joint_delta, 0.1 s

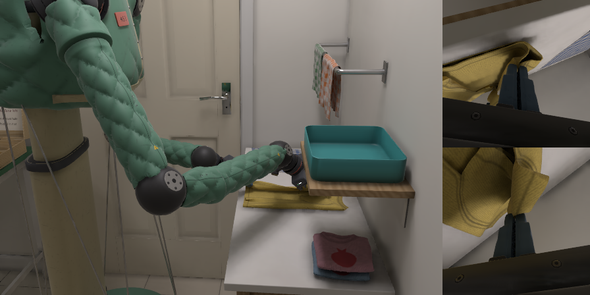R joints 31 27 -65 95 7 -47 83, 769 22 843, 67 34 -66, 1 88 47, 2. L joints -13 9 -36 111 -51 -74 28, 528 79 819, 71 38 -59, 1 83 55, 2. Torso joints 914. Base. Camera 585 -1347 1477, -10 93 -34, 99 10 -2

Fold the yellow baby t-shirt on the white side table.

R487510507490501545510499 L506494491480471490496498 B500500500
